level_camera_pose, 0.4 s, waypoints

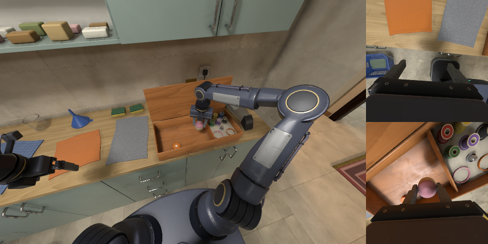R 94 532 452, 0 100 0, 98 0 -19, 49. L -444 436 148, -7 97 24, 96 0 29, 110. Base. Head -16 49. Camera 657, 0 75 66, 100 0 0
R523633363500600500598500481049 L389609287493597524596500529110 B500500500 E500500

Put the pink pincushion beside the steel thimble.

R550634358500600500583500444046 L389609287493597525596500529110
